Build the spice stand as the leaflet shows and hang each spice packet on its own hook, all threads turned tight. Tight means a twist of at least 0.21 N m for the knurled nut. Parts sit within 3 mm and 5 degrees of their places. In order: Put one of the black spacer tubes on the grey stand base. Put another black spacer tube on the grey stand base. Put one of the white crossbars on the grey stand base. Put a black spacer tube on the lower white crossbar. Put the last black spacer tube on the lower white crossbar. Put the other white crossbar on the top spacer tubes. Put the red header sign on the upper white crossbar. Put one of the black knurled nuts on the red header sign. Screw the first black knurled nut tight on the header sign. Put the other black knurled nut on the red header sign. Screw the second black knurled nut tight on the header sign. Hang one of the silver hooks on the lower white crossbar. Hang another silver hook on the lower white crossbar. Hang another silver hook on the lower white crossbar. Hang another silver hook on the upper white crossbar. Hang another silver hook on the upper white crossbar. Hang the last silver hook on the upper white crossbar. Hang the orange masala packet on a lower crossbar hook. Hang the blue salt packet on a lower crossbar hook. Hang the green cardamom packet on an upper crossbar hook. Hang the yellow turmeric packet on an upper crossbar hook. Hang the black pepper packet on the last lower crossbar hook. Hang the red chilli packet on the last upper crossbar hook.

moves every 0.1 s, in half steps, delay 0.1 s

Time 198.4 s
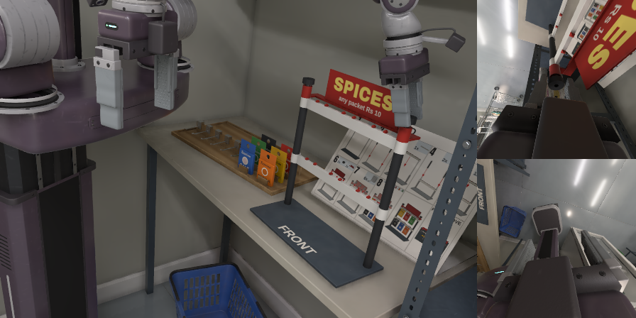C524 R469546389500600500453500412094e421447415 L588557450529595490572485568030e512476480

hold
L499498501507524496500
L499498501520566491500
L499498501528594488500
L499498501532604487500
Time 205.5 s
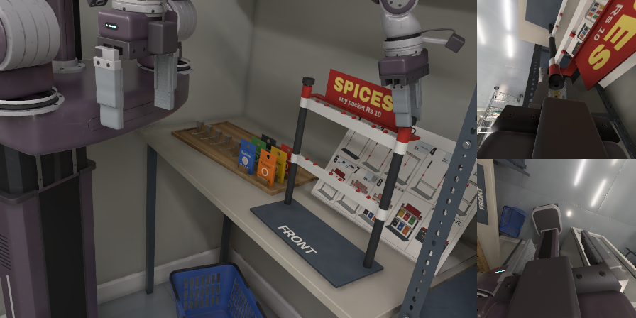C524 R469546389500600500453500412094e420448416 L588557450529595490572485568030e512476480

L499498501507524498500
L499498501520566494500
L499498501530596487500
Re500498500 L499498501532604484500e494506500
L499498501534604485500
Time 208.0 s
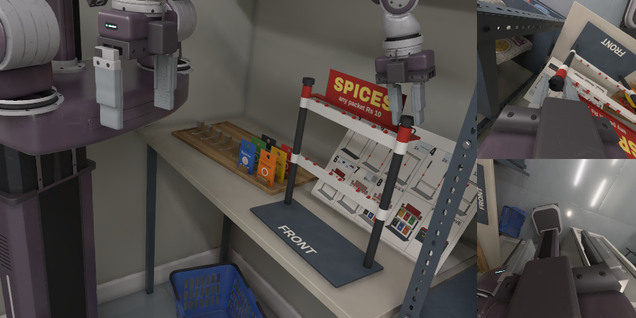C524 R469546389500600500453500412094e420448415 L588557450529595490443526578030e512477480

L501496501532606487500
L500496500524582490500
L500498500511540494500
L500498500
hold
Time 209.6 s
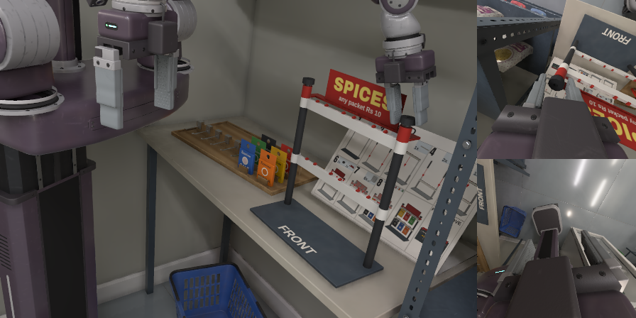C524 R469546389500600500453500412094e420447415 L588557450529595489420530552041e512476480

L497498500469394512500
L499498501468394513500
L499498501466394512500
L499498501468396510500
Re501498499 L497498500469396512500e497508500
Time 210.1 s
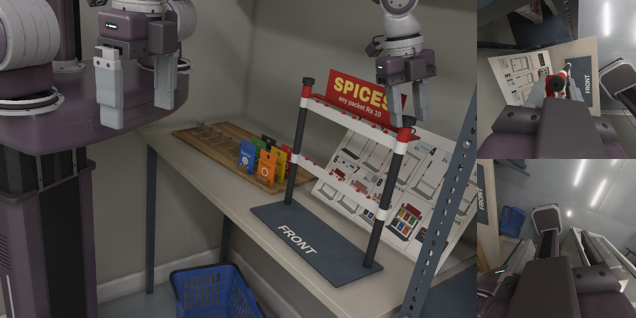C524 R469546389500600500453500412094e420447416 L588557450530595489410524462041e512476480

L497498500468394513500
L497498500466394512500
L499498501469394512500
L499498501469396512500
L497498500468394510500
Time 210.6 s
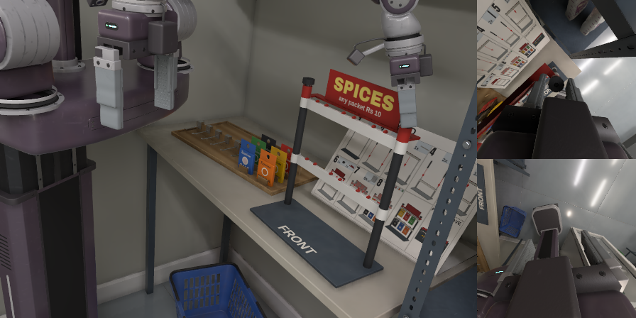C524 R469546389500600500453500412094e420447415 L588557450529595490483495402041e512477480

L496498501466394512500
L496498501466396512500
L499498501469396512500
L499498501469396512500
L497498500468396510500
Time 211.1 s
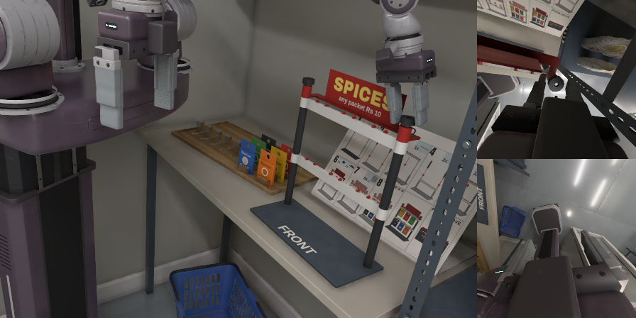C524 R469546389500600500453500412094e420447415 L588557450529595490573471438041e512477480

L497498500468394510500
L497498500468394513500
L499498501466396512500
L499498501468396510500
L497498500469394512500
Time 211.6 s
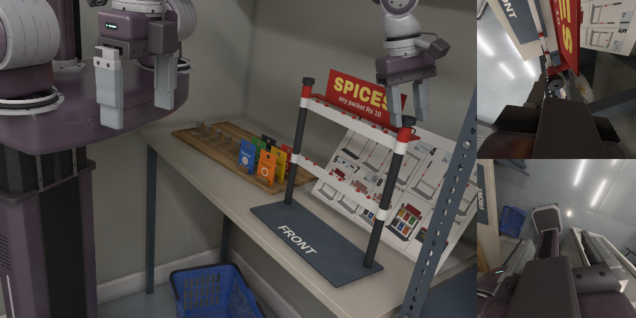C524 R469546389500600500453500412094e420447415 L588557450529595489591476535041e512477480

L497498500476418510500
L499500501489460503500
hold
hold
hold
L497498500500502500460
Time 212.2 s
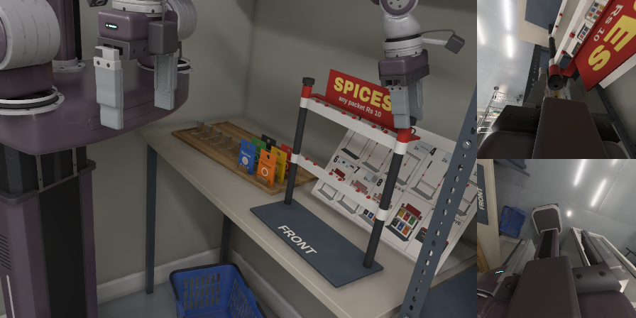C524 R469546389500600500453500412094e420447415 L588558450529595490572485568041e512477480

hold
L497498500500500500500
hold
L499498501506524497500
L499498501518566493500
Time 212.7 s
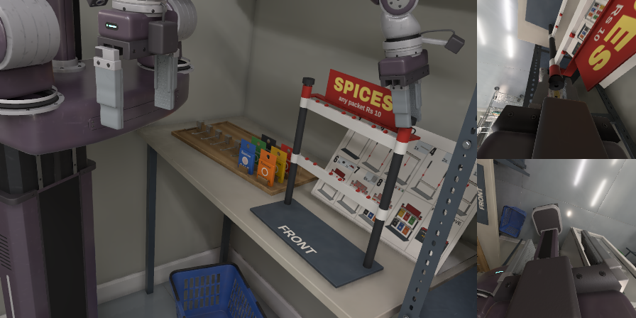C524 R469546389500600500453500412094e420447415 L588558450529595489576484563030e512477480

L499498501531594488500
L499498501534602485500
L499496501532606487500
L499498501532606487500
L499498501531606485500
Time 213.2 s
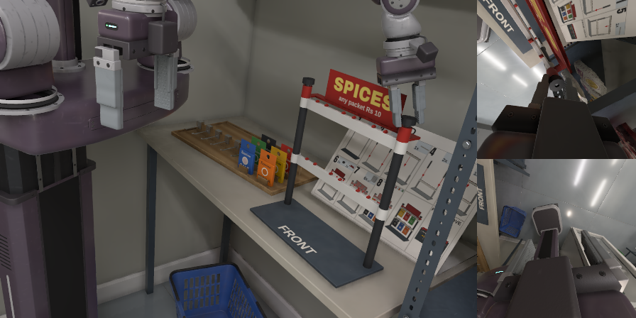C524 R469546389500600500453500412094e420447415 L588558450528595490591470470031e512477480

L499496501531606485500
L499496501532606487500
L499496501532606487500
L500498500534606488500
L500498500534604488500
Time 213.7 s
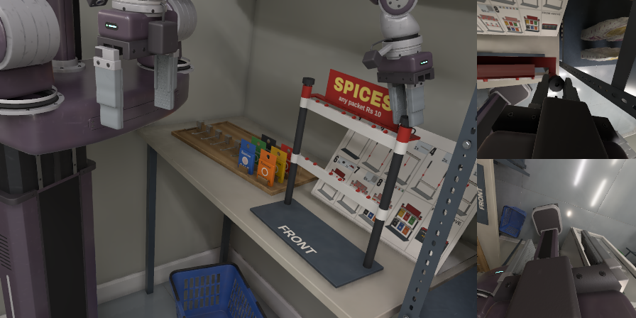C524 R469546389500600500453500412094e420447415 L588557450529595489519483403030e512476480

L500498500534606488500
L497498500531606488500
L497500500531606488500
Re500498500 L496500501534606488500e497508500
L497500503537606485500
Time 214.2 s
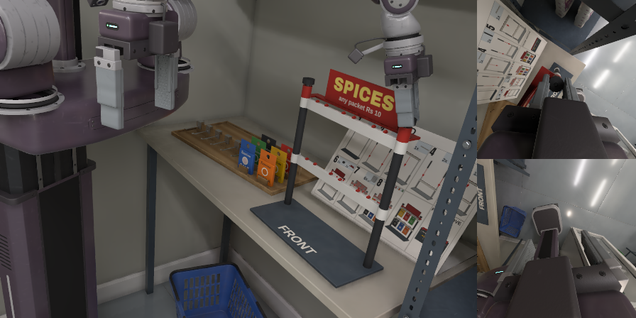C524 R469546389500600500453500412094e421447415 L588557450528595488428513431030e512477480

L499498501535606484500
L499498501534604485500
L499498501532604487500
L499498501532606487500
L500498503531606485500
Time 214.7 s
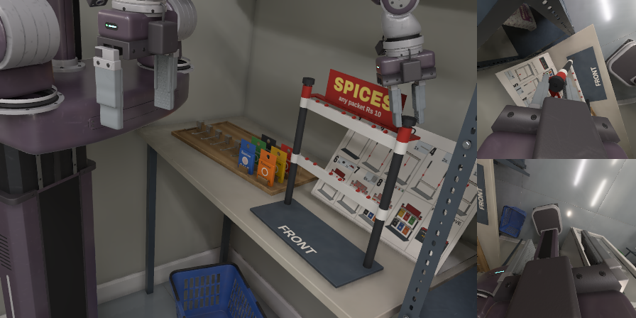C524 R469546389500600500453500412094e420447415 L588558450528595489409530527030e512477480

L500498503531606485500
L500496503532606487500
L501496501532606487500
L501496501532606487500
L500496500525580488500
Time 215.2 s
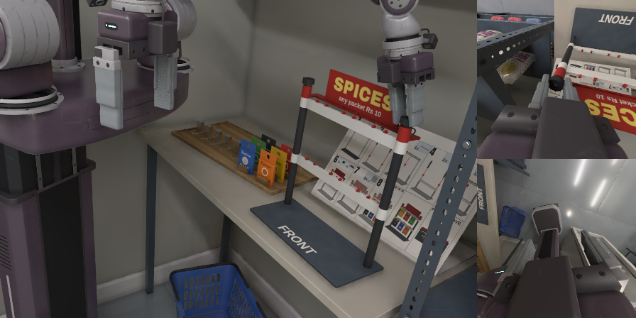C524 R469546389500600500453500412094e421447415 L588558450528595489479517596030e512477480

L500498500513538493500
L500498500
L500498500500502500500
hold
hold
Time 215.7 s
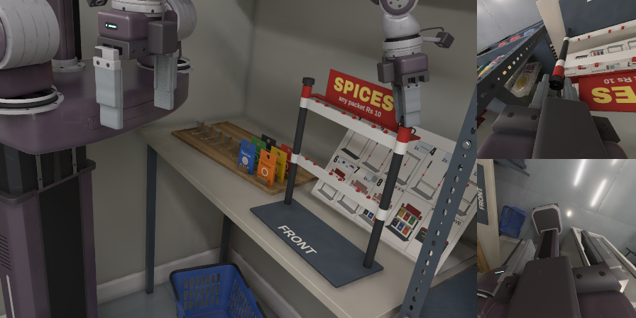C524 R469546389500600500453500412094e421447415 L588558450529595490497512599029e512477480

L500498500499498499512
hold
hold
L497498500500500500500
L496496501493476502500
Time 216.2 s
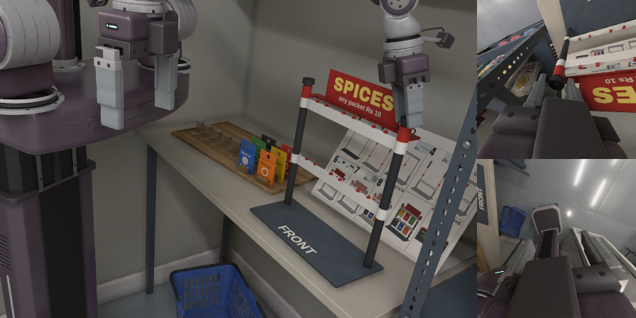C524 R470546389500600500453500412094e421447415 L588558450529595489497512599041e512477480

L496496501479434507500
L499498501470404510500
L499500501469396512500
L499500501468394513500
L497498500468396513500
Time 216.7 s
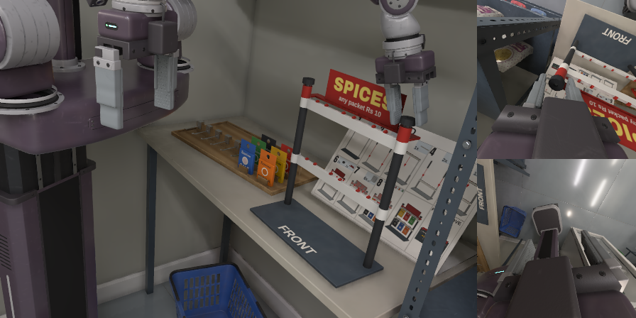C524 R469546389500600500453500412094e421447415 L588558450529595489426529560041e512477480

L497496500469394512500
L497498500469396512500
L497498500468394510500
L499498501468394510500
L499498501466394512500
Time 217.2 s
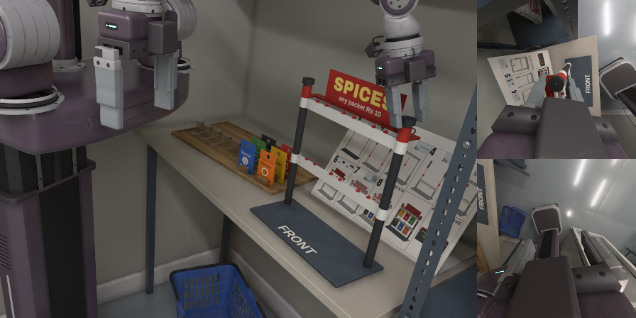C524 R469546389500600500453500412094e420447415 L588558450530595490410524462041e512477480

L499498501468394513500
L499498501469394512500
L497498500469396512500
L497498500468396510500
L497498500466394512500
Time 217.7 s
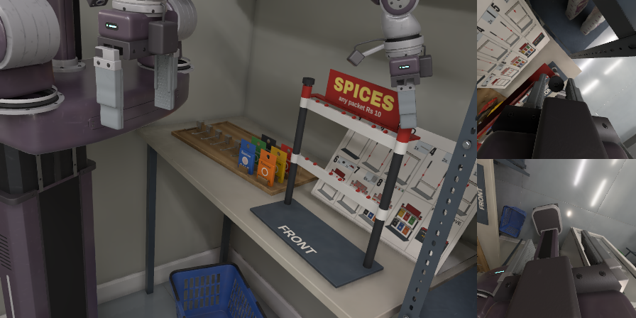C524 R469546389500600500453500412094e420447415 L588558450529595490483495402041e512477480

L497498500466394512500
L499498501469394512500
L499498501469396512500
Re501498499 L497498500468396510500e496506501
L496498501468396510500
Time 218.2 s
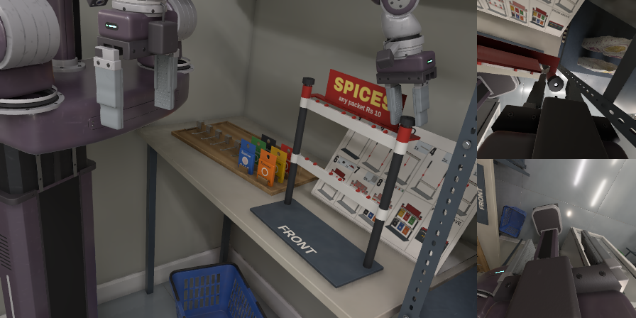C524 R469546389500600500453500412094e421447415 L588558450529595490572471437041e512477480

L496496501468394510500
L499498501468394513500
L499498501468396513500
L499500501468394510500
L497498500468394510500
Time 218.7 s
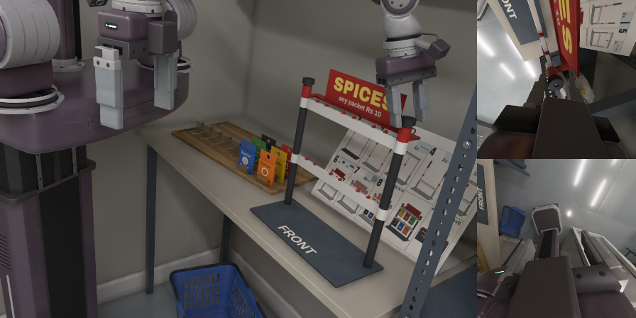C524 R469546389500600500453500412094e421447415 L588558450529595489591476535041e512477480

L497498500475418509500
L497498500487460504500
L499500501
hold
L499498501500500500460
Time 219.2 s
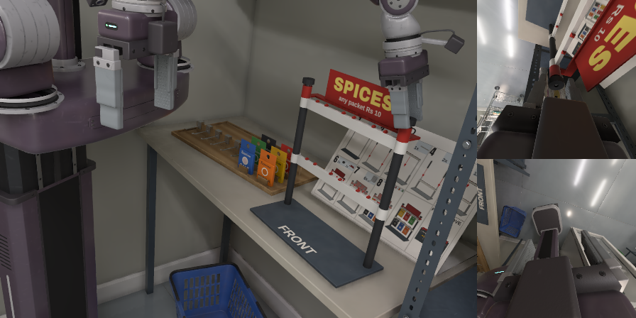C524 R469546389500600500453500412094e421447415 L588558450529595489572486568041e512477480

L497498500
hold
hold
L499498501503508497500
L499498501514540494500
L499498501524576490500
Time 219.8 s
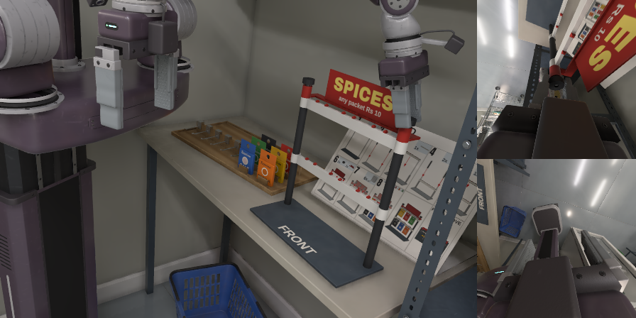C524 R469546389500600500453500412094e421447415 L588558450529595489576485564030e512477480

L499498501530594487500
L499496501530596487500
L499496501531596488500
L499496501530596487500
L499496501530596487500
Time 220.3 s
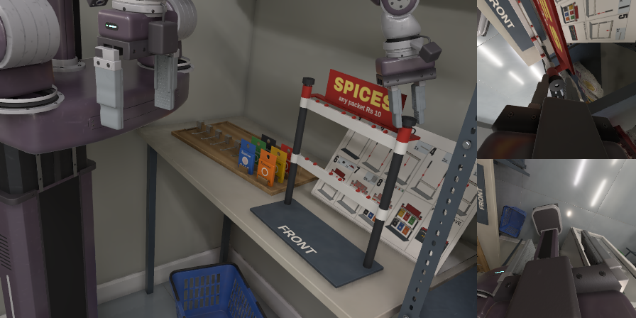C524 R469546389500600500453500412094e421447415 L588558450528595490593470479031e512477480

L499496501530596487500
L499496501528596488500
L499496501528596488500
L499496501530598490500
L500498500531598488500
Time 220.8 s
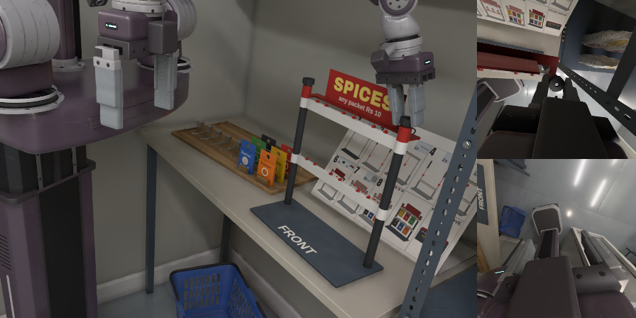C524 R469546389500600500453500412094e421447415 L588558450529595489535479409031e512477480

L500498500531596488500
L499498501531596488500
L497500500530596490500
L497500500530596490500
L497500503531596488500
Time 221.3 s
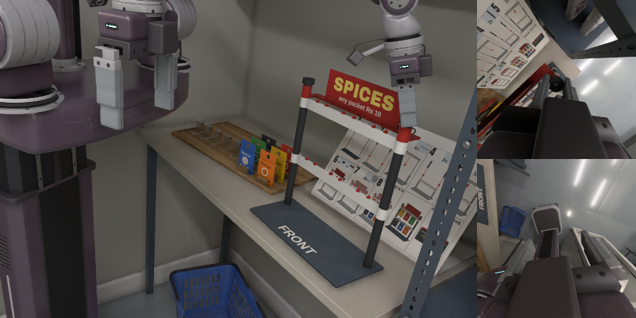C524 R469546389500600500453500412094e421447415 L588558450529595489448506415029e512477480

L499500501531596488500
L499498501532596487500
L499498501531598485500
L499498501530598487500
L500498503528590488500
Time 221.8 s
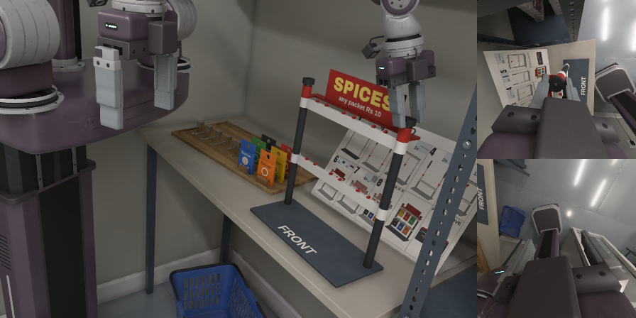C524 R469546389500600500453500412094e421447415 L588558450528595489404528492030e512477480

L500498503518556490500
L500498503507522496500
hold
hold
L499498501501502499510
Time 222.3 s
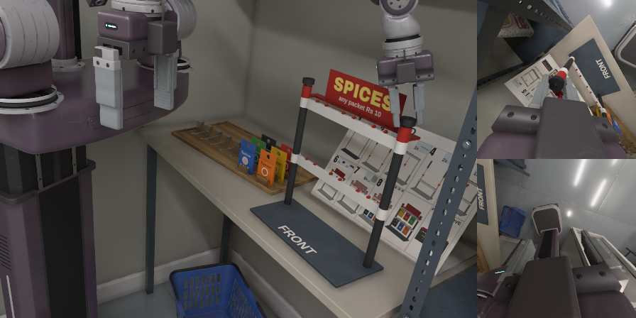C524 R469546389500600500453500412094e421447415 L588558450529595489409531527030e512476480

hold
L499498501
hold
L497498500497492500500
Re501500499 L497498500487458504500e497508500
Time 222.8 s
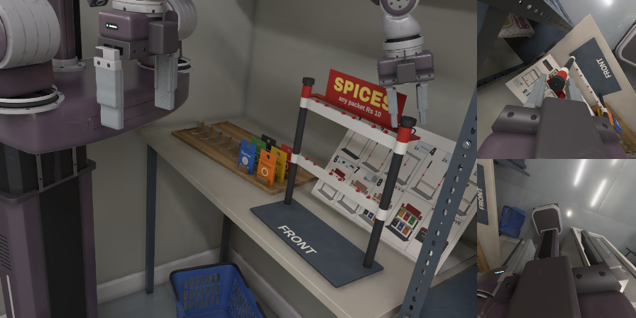C524 R469546389500600500453500412094e421447415 L588558450529595490409531527041e512476480

L497498500477424509500
L499496501470408510500
L499498501470404510500
L499498501470402510500
L497498500470404510500
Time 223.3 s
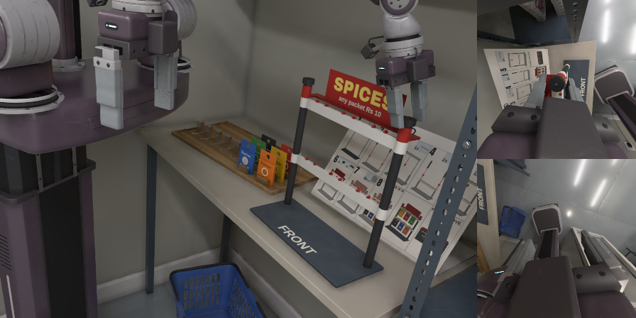C524 R469546389500600500453500412094e421447415 L588558450529595490415521452041e512477480

L497498500470404510500
L497498500473410510500
L499498501482438507500
L499498501493466502500
L499498501499476499500
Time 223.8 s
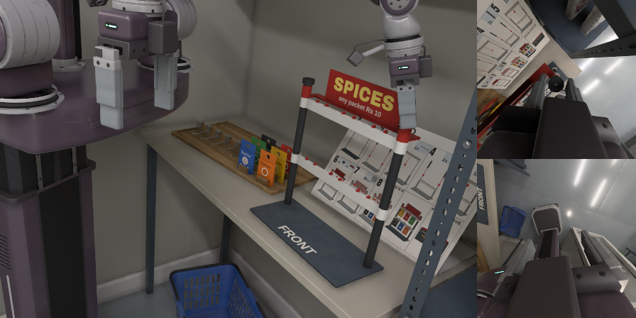C524 R469546389500600500453500412094e421447415 L588558450529595490469500405041e512477480

L500498500500476500500
L500496500500480500500
L499498501500486500500
hold
L497498500500498500500
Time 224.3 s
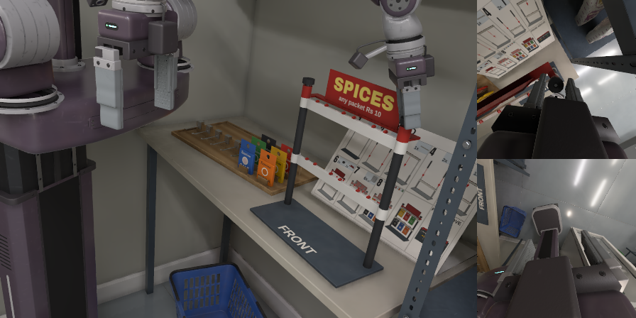C524 R469546389500600500453500412094e421447415 L589558450531595495486500401041e512478478

hold
L499498501500500500460
hold
hold
L497498500
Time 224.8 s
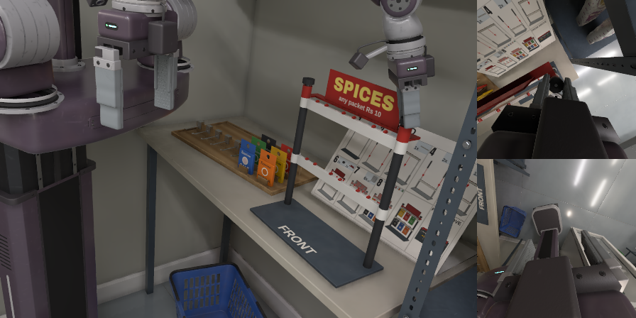C524 R469546389500600500453500412094e421447415 L589558450531595496486500401028e512478478

L497498500500504500500
L497498500500510500500
L497498500500520500500
L497498500500530500500
L497498500500534500500
L497498500500534500500
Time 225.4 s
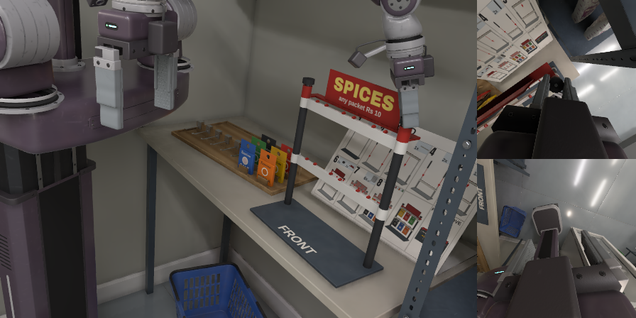C524 R469546389500600500453500412094e421447415 L589558450529595491471500404028e512477480

L497498500499530499500
L497498500499524499500
L499498501501516499500
hold
hold
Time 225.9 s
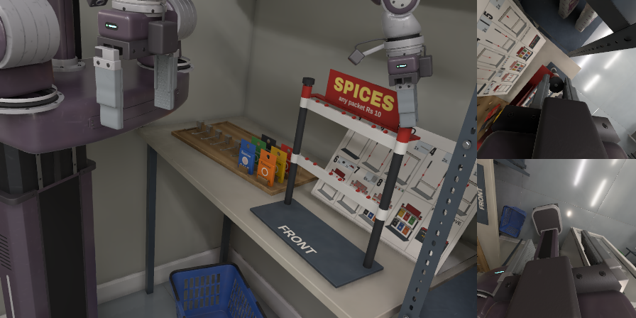C524 R469546389500600500453500412094e421447415 L588558450528595485452500412029e513477481

L497498500500508500500
L497498500500514500500
L497498500500512500500
hold
L499498501
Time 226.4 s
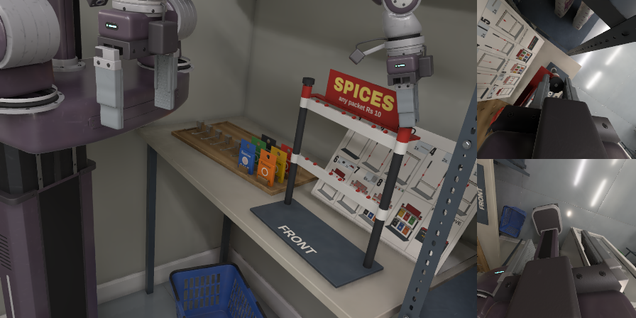C524 R469546389500600500453500412094e421447415 L588558450526595484447500415029e513477481

hold
L499498501500502500500
L499498501500508500500
L497498500500514500500
L497498500500512500500
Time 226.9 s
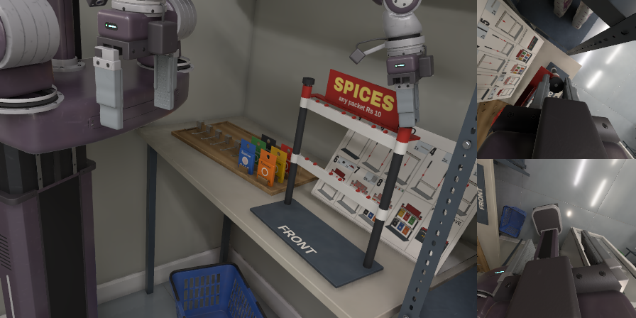C524 R469546389500600500453500412094e421447415 L588558450526595483444500417029e513478482

hold
hold
L499498501500502500512
hold
hold
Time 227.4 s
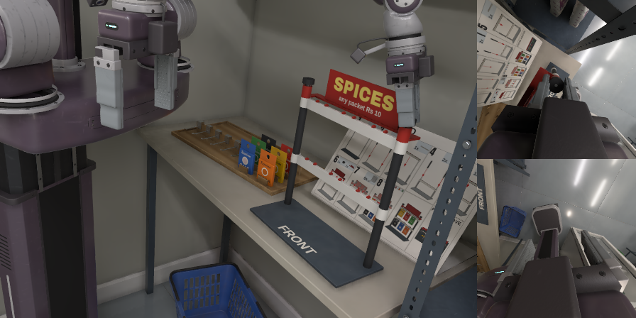C524 R469546389500600500453500412094e421447415 L589558450525595482441500419041e514478482

hold
L497498500500498500500
L497498500500492500500
L497498500499486499500
L499498501500478500500
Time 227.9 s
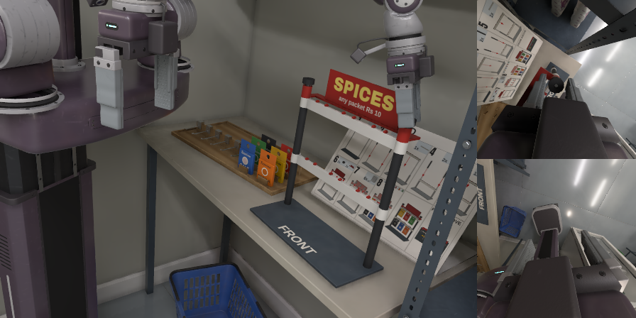C524 R469546389500600500453500412094e421447415 L589558449526595483446500416041e513477482

L497498503500470500500
L499498501500468500500
L497498500501466499500
L499496501501466499500
L497496503500470500500
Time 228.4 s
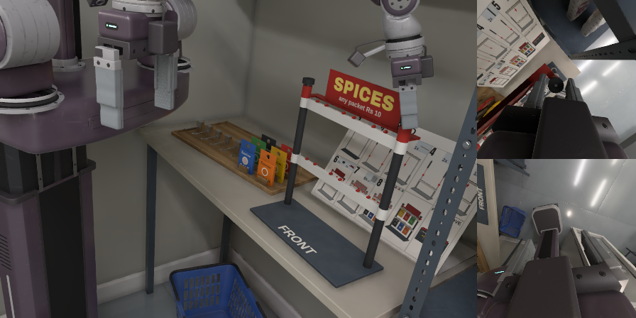C524 R469546389500600500453500412094e421447415 L589558450530595493476500403041e512477479

L499498501500476500500
L499498501500482500500
hold
hold
hold
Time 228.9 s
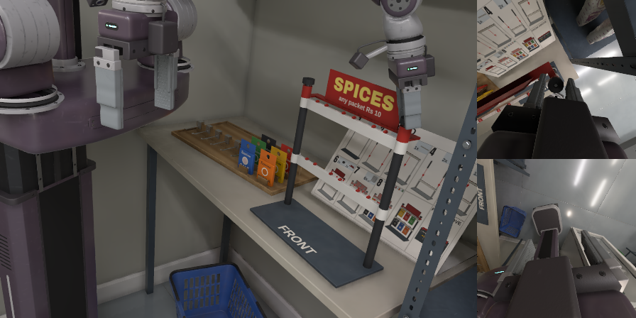C524 R469546389500600500453500412094e421447415 L589558450531595496486500401041e512477478

L497498500500500500460
hold
hold
hold
L497498500500504500500
L497498500500510500500
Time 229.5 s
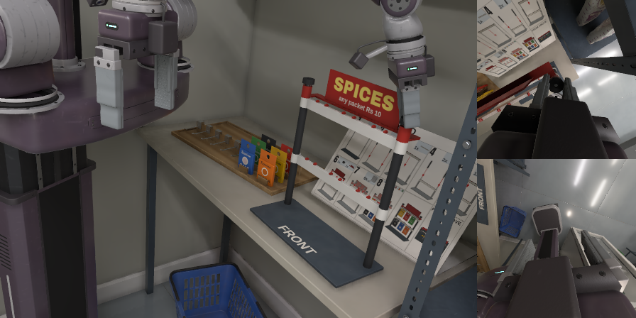C524 R469546389500600500453500412094e421447415 L589558450531595496486500401029e512477478

L497498500500520500500
L497498500499528499500
L499498499499532499500
L497498500500532500500
L497498500500530500500
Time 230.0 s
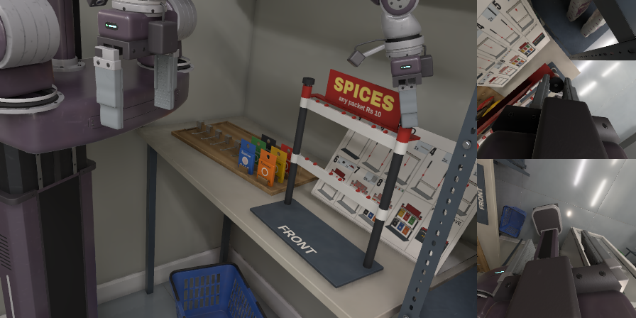C524 R469546389500600500453500412094e421447415 L589558450529595488462500407029e512477480

L497498500500524500500
L496498501500516500500
hold
hold
L497498500500508500500
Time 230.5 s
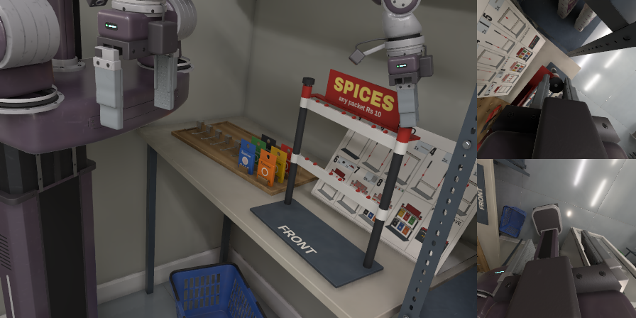C524 R469546389500600500453500412094e421447415 L589558450527595485452500412029e513477481

L497498500500514500500
L497498500500512500500
hold
hold
L499498501501502499512
